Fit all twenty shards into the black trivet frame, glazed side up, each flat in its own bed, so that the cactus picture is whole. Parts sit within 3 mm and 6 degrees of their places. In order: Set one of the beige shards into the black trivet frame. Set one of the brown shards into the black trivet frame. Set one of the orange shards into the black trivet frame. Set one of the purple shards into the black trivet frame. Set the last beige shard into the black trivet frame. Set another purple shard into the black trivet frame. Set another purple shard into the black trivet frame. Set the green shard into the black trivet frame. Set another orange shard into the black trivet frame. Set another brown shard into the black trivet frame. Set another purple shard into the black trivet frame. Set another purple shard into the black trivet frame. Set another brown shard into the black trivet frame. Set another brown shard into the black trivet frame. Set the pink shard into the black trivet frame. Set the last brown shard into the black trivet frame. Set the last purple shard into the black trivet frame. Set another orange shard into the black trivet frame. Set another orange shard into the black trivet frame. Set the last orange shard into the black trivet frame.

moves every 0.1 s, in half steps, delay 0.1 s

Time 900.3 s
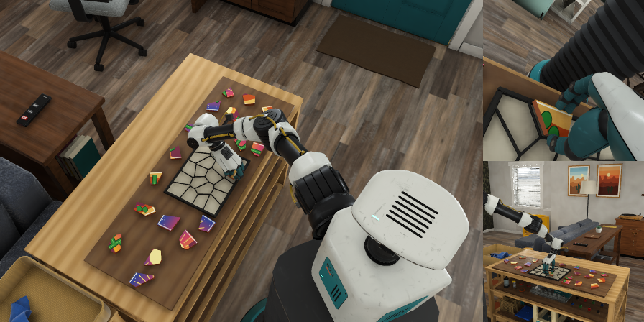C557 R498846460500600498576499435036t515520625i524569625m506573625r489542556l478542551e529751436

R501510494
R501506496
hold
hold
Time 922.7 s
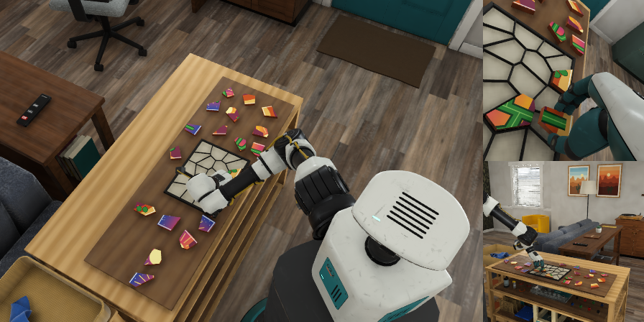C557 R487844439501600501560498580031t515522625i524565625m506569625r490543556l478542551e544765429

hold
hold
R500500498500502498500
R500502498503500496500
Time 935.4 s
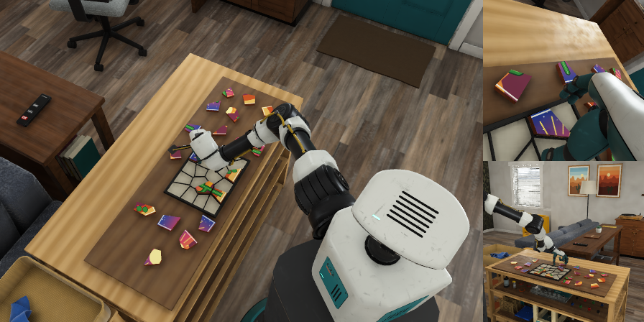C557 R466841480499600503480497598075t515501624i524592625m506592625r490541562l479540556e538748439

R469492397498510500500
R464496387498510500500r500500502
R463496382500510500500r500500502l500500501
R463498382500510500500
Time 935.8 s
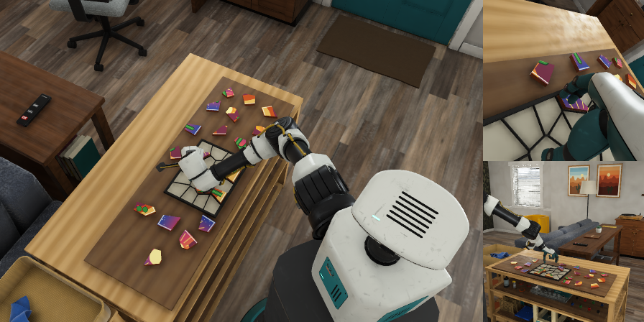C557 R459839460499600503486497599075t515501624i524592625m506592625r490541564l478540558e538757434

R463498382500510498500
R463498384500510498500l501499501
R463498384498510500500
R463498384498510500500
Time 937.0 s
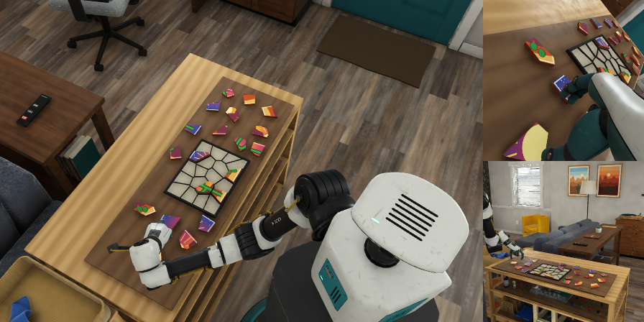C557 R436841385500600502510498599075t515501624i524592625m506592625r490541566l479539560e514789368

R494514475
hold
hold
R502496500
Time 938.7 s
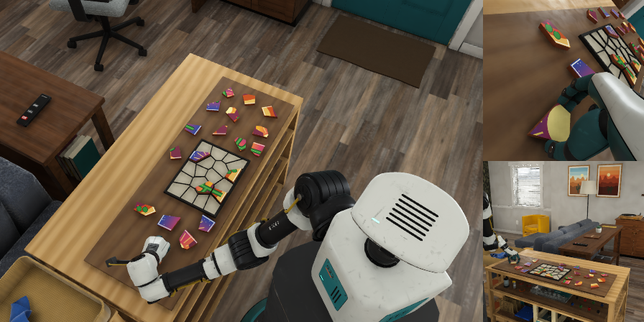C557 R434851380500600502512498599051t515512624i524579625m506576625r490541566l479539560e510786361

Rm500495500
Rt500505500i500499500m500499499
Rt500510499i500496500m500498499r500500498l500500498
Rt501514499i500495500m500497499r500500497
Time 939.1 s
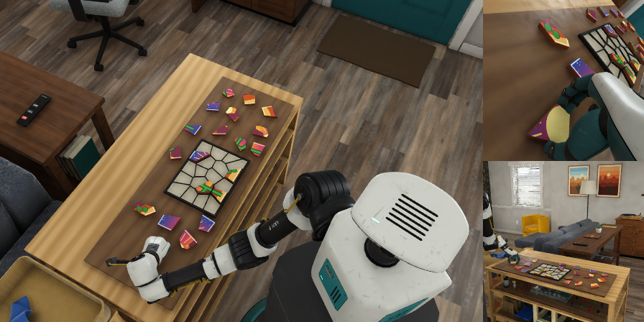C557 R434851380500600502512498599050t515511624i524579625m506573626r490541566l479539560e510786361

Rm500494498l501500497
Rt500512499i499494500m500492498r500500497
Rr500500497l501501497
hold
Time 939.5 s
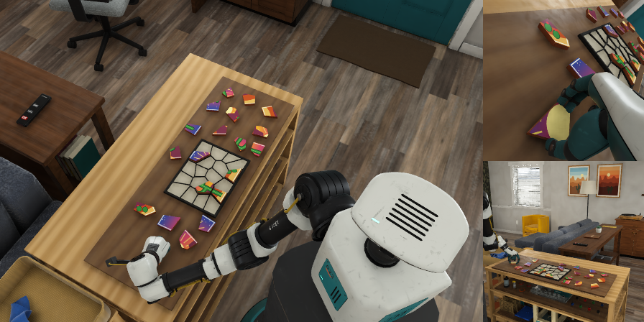C557 R434851380500600502512498599046t515515624i524578625m506574625r490541563l479539557e510786361

R500488498r499500497l500500498
R502478500l500500498
R504458503r500501497l500500498
R505444507
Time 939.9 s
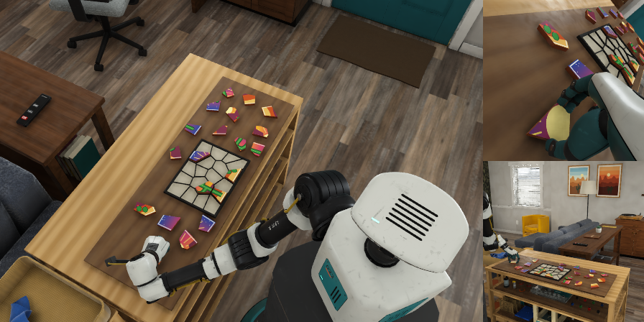C557 R434850380500600502512498599046t515514624i523577626m506573625r490540559l479540554e510787361

R512444524500504500500r500501498l500501498
R523458546500508500500
R534476573500512500500
R544490590500516500500i500495499r499502499l500501499
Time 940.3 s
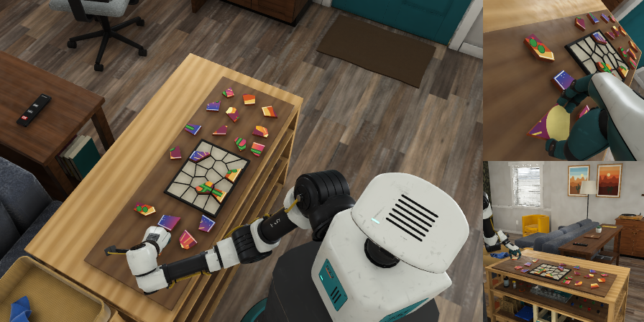C557 R436839386500600502515498599046t515514624i523577626m506573625r490541557l479541551e513788367

R550496602500518500500
R549496604500518500500
R548494603500518500500
R548494603500518500500
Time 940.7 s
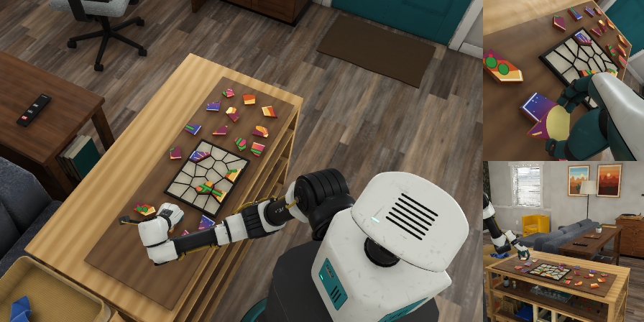C557 R446839407500600502527498596046t515514624i524577625m506573625r490543556l478542551e520788386

R549496604500518500500
R549496606500518500500
R547496605500518500500
R548496603502518500500
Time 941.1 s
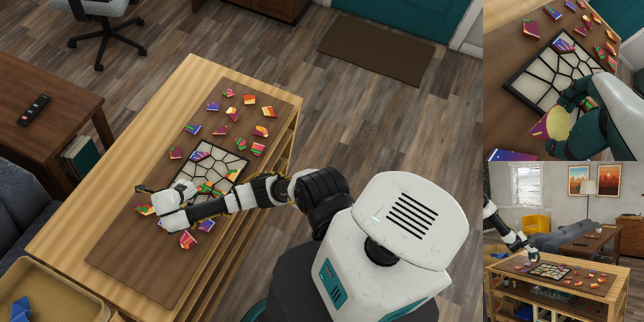C557 R455838427500600502538498593046t515514624i524577625m506573625r490543556l478542551e527781407

R548496601502518500500
R549494604500518500500
R548496603500518500500
R546500601500518500500
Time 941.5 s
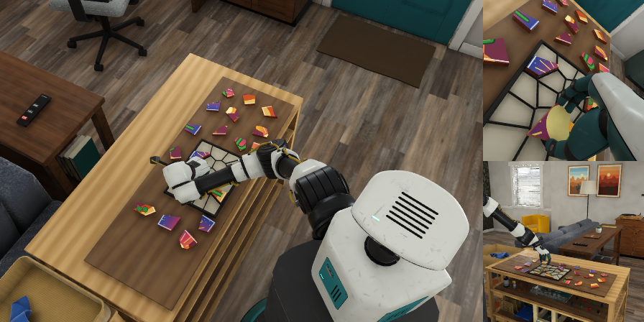C557 R466839452500600502551498586046t515514624i524577625m506573625r490543556l478542551e531767425

R540510588500516498500
R533520570500512498500
R523520542500508500500
R511514518502504500500
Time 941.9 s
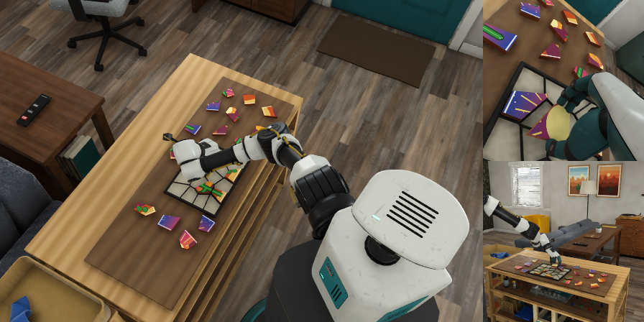C557 R474841470501600502560498580046t515514624i524577625m506573625r490543556l478542551e531760431

hold
R502500498
hold
hold
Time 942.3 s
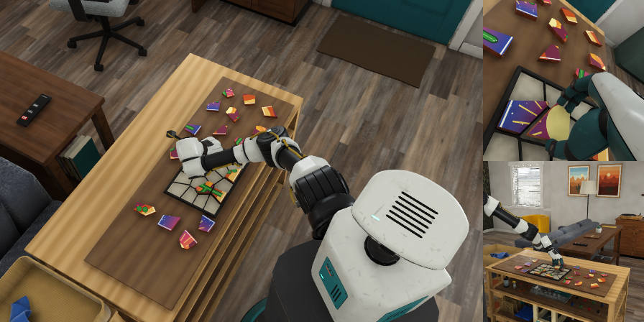C557 R476844475501600502563498578046t515514624i524577625m506573625r490543556l478542551e531762429

hold
hold
R499494494
hold
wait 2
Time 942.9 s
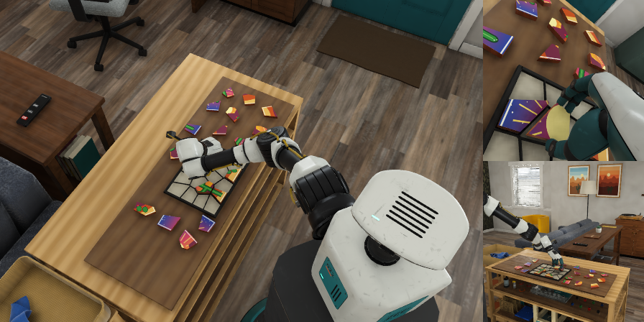C557 R476844474501600502562498578046t515514624i524577625m506573625r490543556l478542551e531762429

R500498498498500500500
R500500498
R500506498498500500500
R502512500498502500500
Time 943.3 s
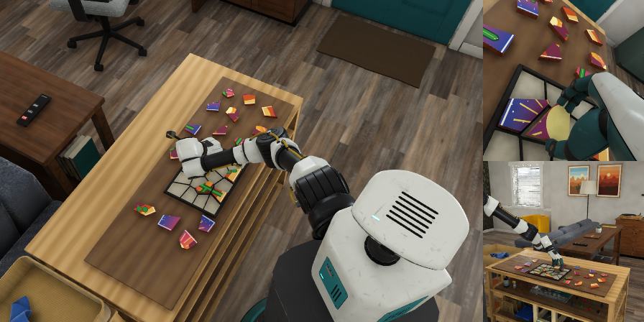C557 R476845474501600501562499578046t515514624i524577625m506573625r490543556l478542551e530762429

R500514498t501512499
R500512498
R501508496
R503502496
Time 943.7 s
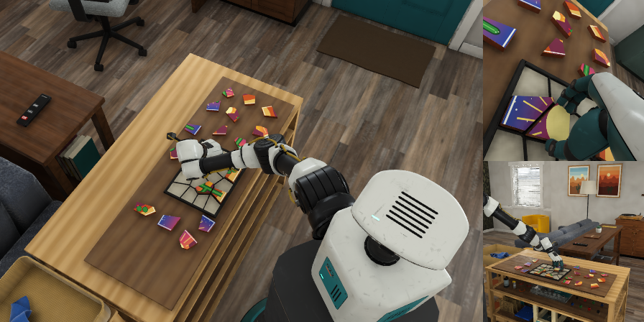C557 R476849475501600500563499578046t515514625i524577625m506573625r490543556l478542551e529766425

hold
R500496498
R500496498
hold
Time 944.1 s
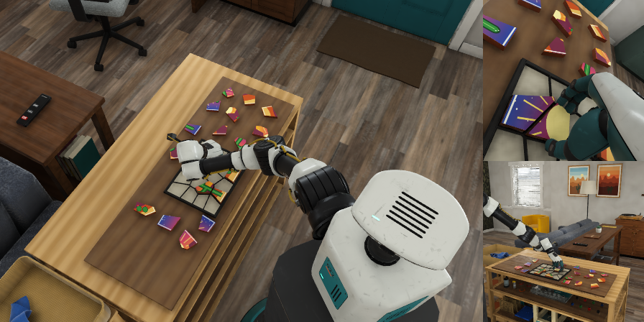C557 R476849475501600500563499578046t515514625i524577625m506573625r490543556l478542551e528766425

Rt501510499i500496499m500495499
Rt500503500i500499500m500498500
R500496498500498500500t500499500i500501500m500501500
Rt500497500i500503500m500503500
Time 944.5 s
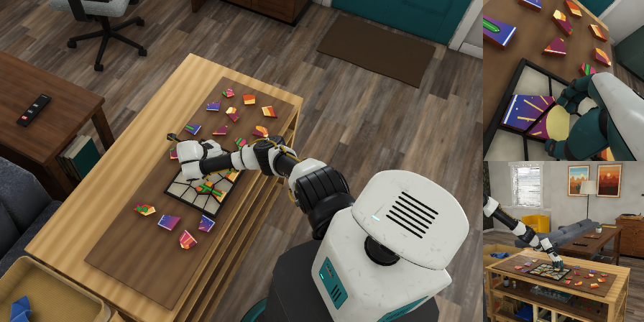C557 R476849475501600500563499578046t515514625i524577625m507573625r490543556l478542551e528766425

R503494496t500495500i500505500m500505500
R501486496t500487499i500513500m500517499r500498504l500499504
R500478498t500492500i500510500m500514500r500499504l500499503
R500462498r500498507l501498505
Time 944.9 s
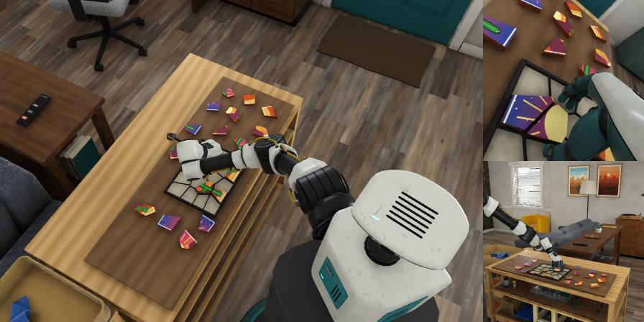C557 R476848474501600500562499578060t515507625i524584625m507581625r490542557l478541551e529766425

R501450494500496500500r500500504l500500503
R501456480500486500500t500501500r500501503l500500503
R502470466500474500500r500500502l500500502
R501484447500460500500r500500502
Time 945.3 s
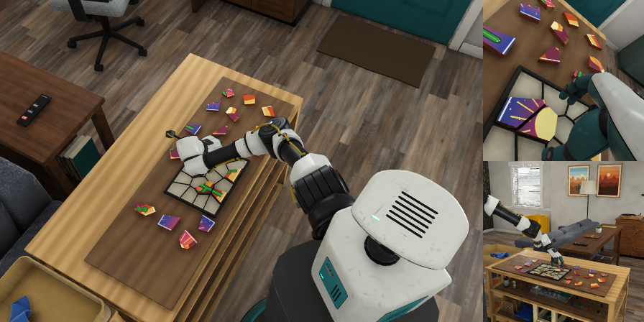C557 R476840472501600501557499582072t515503625i524590625m507590625r490542563l478540557e532756433

R501492435500450500500l501500501
R500496425500444500500r500499501l501500501
R499496423500442500500
R498498425500442500500r500499501
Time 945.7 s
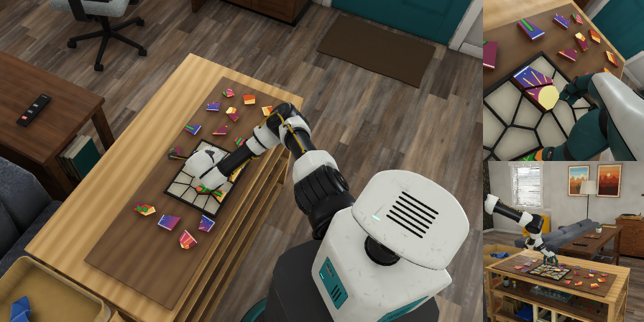C557 R476839458500600501522499597071t515503625i524590625m507590625r490541565l479540558e538748439

R500498425498440500500l500499501
R500498425500440500500
R498496427500442500500
R498498425500442500500
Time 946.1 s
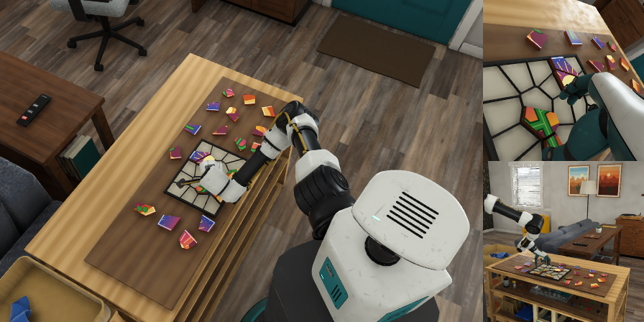C557 R476839443500600502478498598071t515503625i524590625m507590625r490540566l478539559e545746440

R498498425500440500500
R498498425500440502500
R500498425500442502500
R500500425500442502500
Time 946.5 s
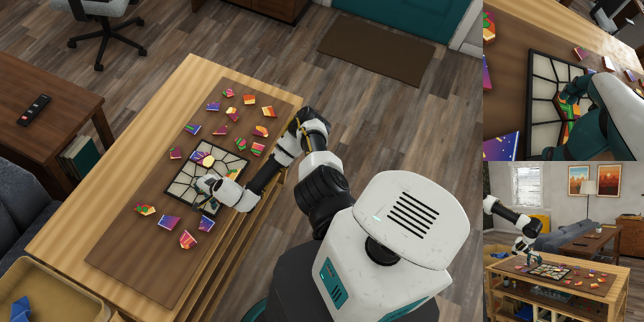C557 R476839427499600502438498579071t515503625i524590625m507590625r490540566l478539559e554750438

R498502427500442500500
R498512437500450500500
R496520449498460502500
R498520465498474502500
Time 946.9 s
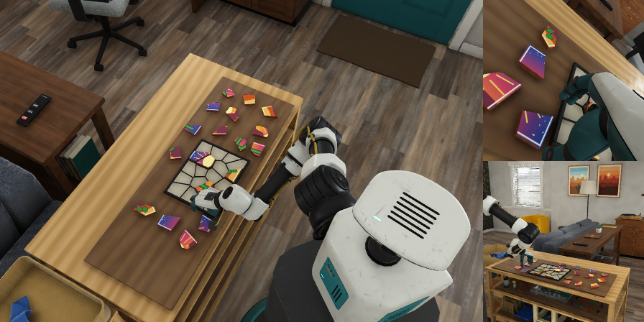C557 R476841413498600502413498549071t515503625i524590625m507590625r490540566l478539559e562756434

R499514482500488500500
R499508492500496500500
hold
hold
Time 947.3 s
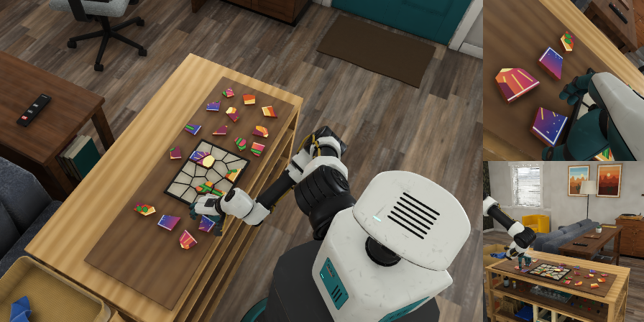C557 R476844410498600501409497541071t515503625i524590625m507590625r490540566l478539559e566762429

hold
hold
hold
R498498500
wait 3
R498510498t500504500i500494500m500495500
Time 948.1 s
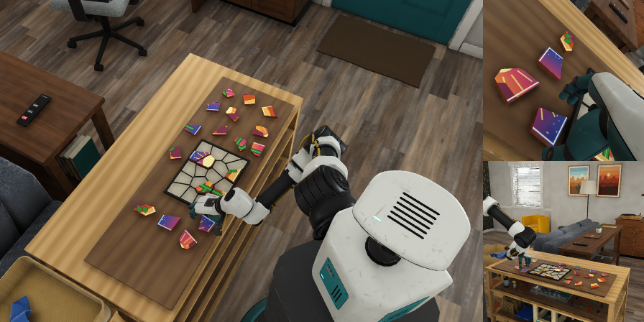C557 R476844410498600501409498541071t515503625i524590625m507590625r490540566l478539559e566761429

R498520498
R498526498t500504500i500494500m500495500
R500526498t500504500i500494500m500495500
R500518498t500504500i500495500m500495500
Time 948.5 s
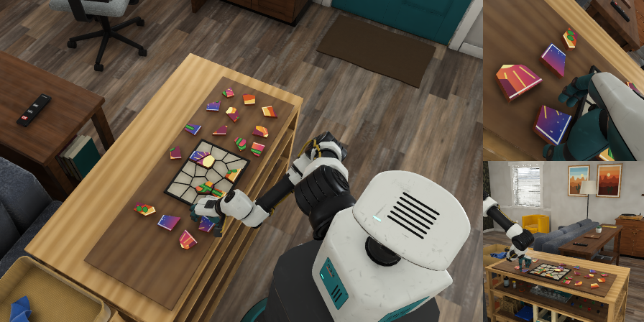C557 R476848410498600501409498541063t515507625i524584625m507585625r490540566l478539559e567766426

R500510498t500504500i500495500m500495500
Rt500504500i500495500m500495500
Rt500504500i500495500m500495500
Rt500504500i500495500m500495500
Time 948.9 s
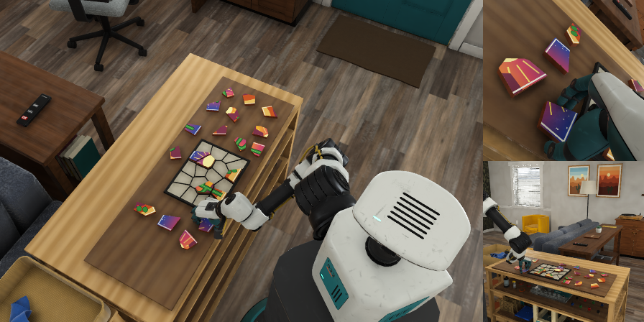C557 R476851410498600501409498541053t515511625i524578625m507580626r490540566l478539559e568768423

Rt500504500i500495500m500494500
Rt500504500i500495500m500499500
Rt499500500i500495500
Rt500504500i500499500m500497499
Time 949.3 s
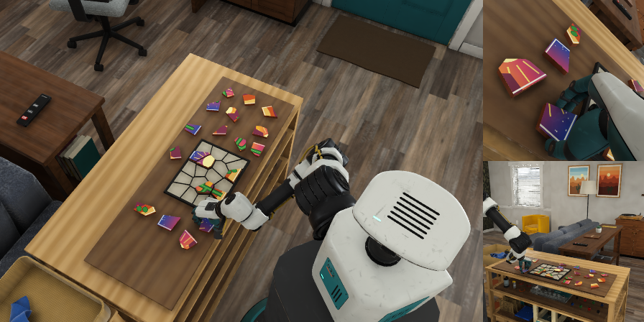C557 R476851410498600501409498541044t515514625i524572625m507575626r490540566l478539559e568768423

R498498498t500509499i499498499m500494498r500500498l501501498
Rt501514498i499496499m500493498r500500497
Rl501501497
Rt501513498i500494499m499493499r500500497
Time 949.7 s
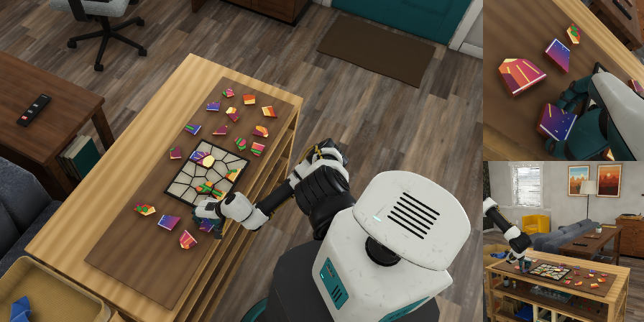C557 R476851410498600501409498541043t515515625i524571625m507574625r490540564l479540558e568768423

Rr500500497l500500498
R498496498l500500498
R498486498r500500497l500500498
R500474498
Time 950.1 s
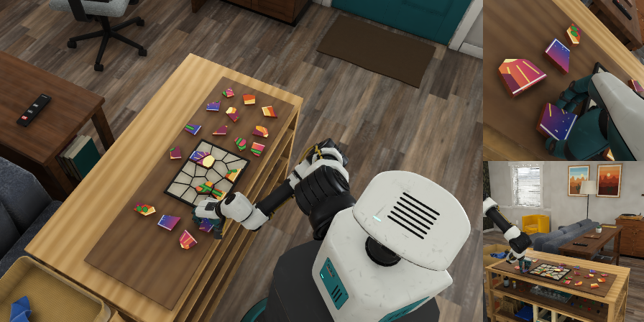C557 R476851410498600501409498541042t515515624i524571625m506574626r490540561l479540555e568768423

R500458498m500493498r500501497l500501498
R500448498
R498454498
R498468498r500501498l500501498
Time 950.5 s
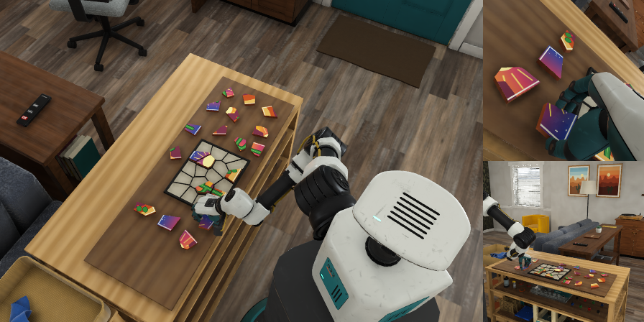C557 R476843410497600501409497541042t516515624i524571625m506574626r490541558l478541553e566761430

R499482496
hold
Rr500502499
hold
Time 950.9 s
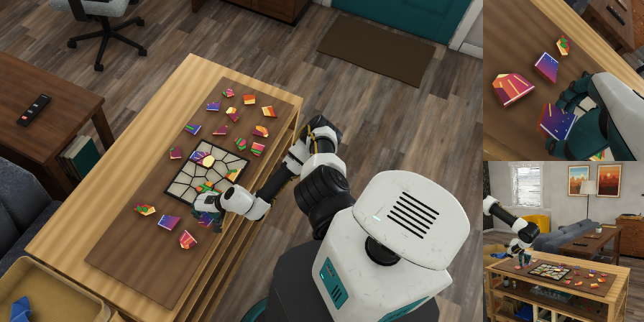C557 R476839410498600501409498541042t516515624i524571625m506574626r490542556l478542551e563755434

hold
B499497498
B498492493
B496486488
B495481484
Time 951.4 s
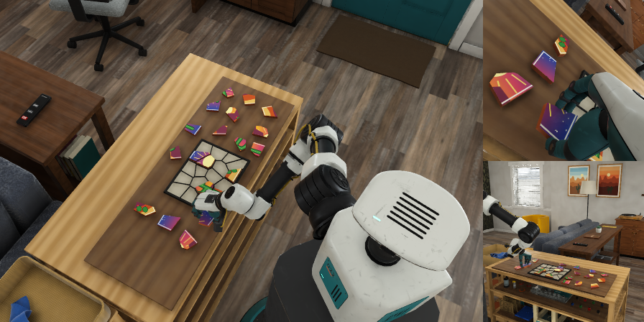C557 R477839412498600501409497542042t516515624i524571625m506574626r490543555l478542551e564755436

B494476480
B492471476
B491467473
B490465471
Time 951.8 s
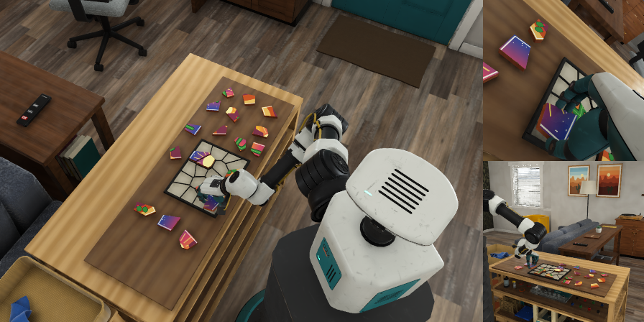C557 R481839428498600501412498547042t516515624i524571625m506574626r490543555l478542551e569755447

B489463468
B489461467
B489460467
B489461468
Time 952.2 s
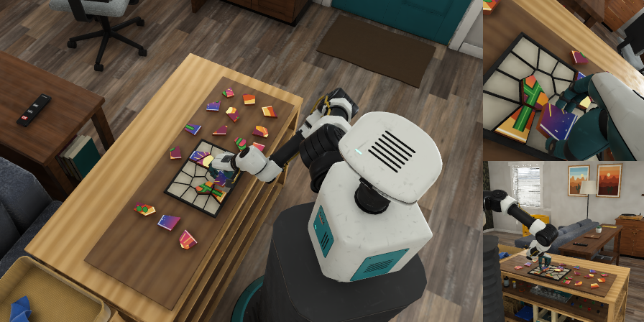C557 R490839453498600501417498555042t516515624i524571625m506574626r490543555l478542551e580755463

B489462468
B490464469
B490467472
B491470475
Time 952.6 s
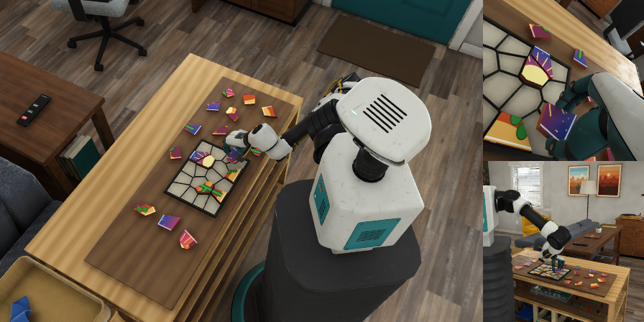C557 R502839477498600501423498563042t516515624i524571625m506574626r490543555l478542551e592755478

B493474479
B495480483
B496485487
B498490492
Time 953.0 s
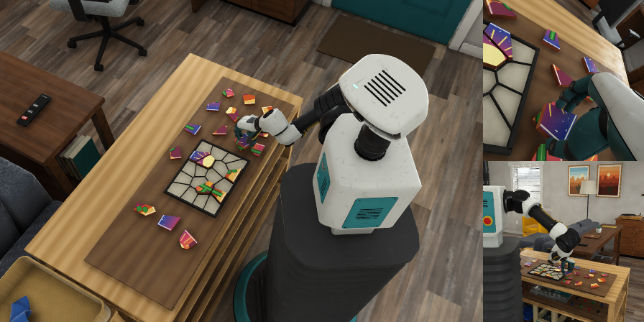C557 R512839493498600501427498568042t516515624i524571625m506574626r490543555l478542551e602755487

hold
hold
hold
hold
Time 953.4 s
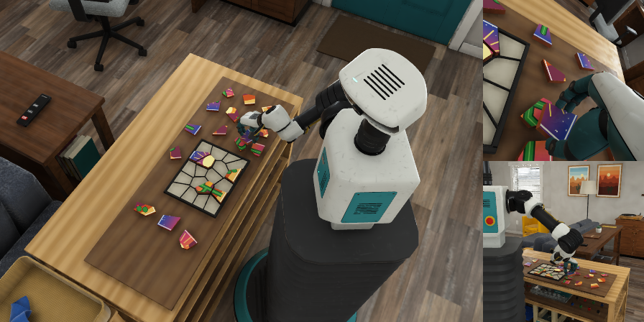C557 R513839496498600501428498569042t516515624i524571625m506574626r490543555l478542551e604756490

hold
R498498500
R498496498
R494494497
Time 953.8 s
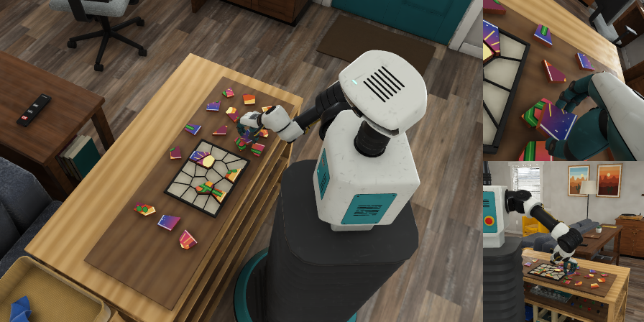C557 R513839496498600501428498569042t516515624i524571625m506574626r490543555l478542551e603755490

R490492496500496500500
R473494491500488500500
R453496488502478500500
R432498484502468502500
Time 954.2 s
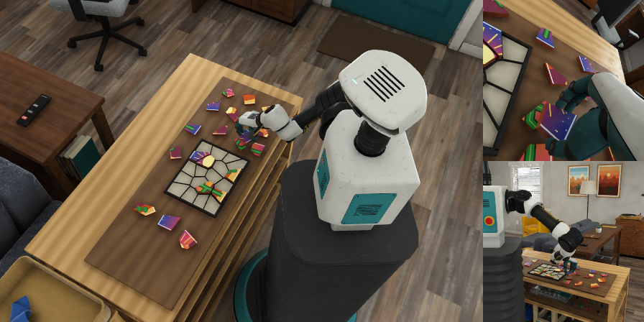C557 R511838495498600501425498566042t516515624i524571625m506574626r490543555l478542551e602756490

R418498482502460502500
R414498481502454502500
R418496482502452502500
R421496485499450504500
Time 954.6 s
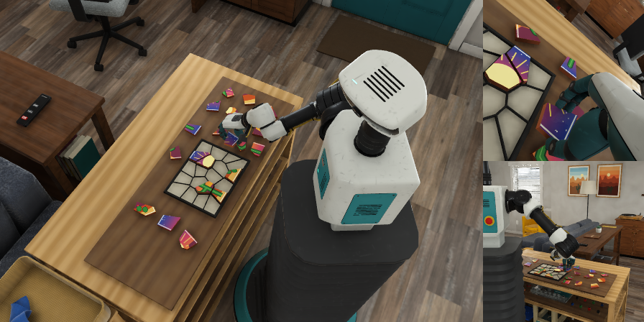C557 R495839492496600502410496543042t516515624i524571625m506574626r490543555l478542551e595766486

R429496488499450504500
R437496489502452502500
R443496490502452502500
R449498491499452504500
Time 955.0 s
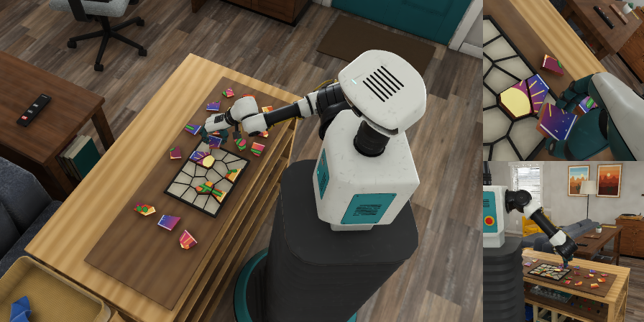C557 R480839490494600500400494508042t516515624i524571625m506574626r490543555l478542551e584771486

R454496494499452504500
R462496496500450502500
R468496497500450502500
R476496498497452504500
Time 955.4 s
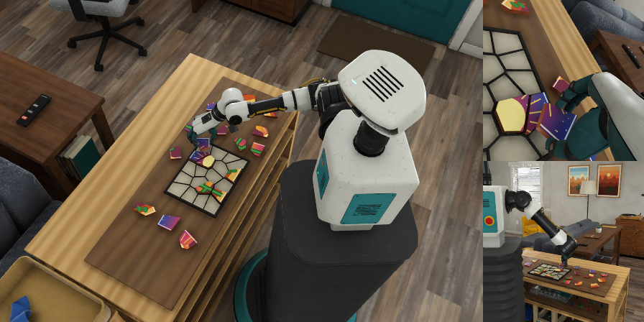C557 R470839488493600497404492472042t516515624i524571625m506574626r490543555l478542551e572771488

R482494501497450504500
R488494502500450502500
R491496503498450502500
R500498502498452502500
